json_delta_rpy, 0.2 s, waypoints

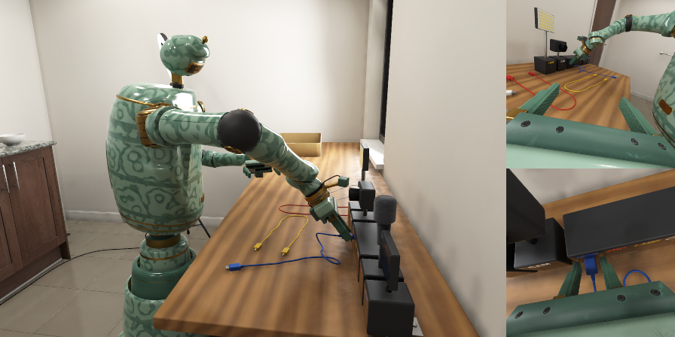R 601 -281 52, 59 -11 -80, -18 -98 0, 35. L 380 155 116, 22 -97 -7, -98 -22 0, 110. Base. Camera 363 -1189 468, -2 97 -24, 100 1 -3

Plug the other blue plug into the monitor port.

{"right": {"position": {"x": -9.8, "y": 0.9, "z": 17.4}, "rotation": {"roll": 0.0, "pitch": 0.0, "yaw": -1.8}}, "left": {"position": {"x": 0.1, "y": 0.0, "z": -0.1}}, "base": {"forward": 0.1, "left": 0.0, "turn_left": 0.0}}
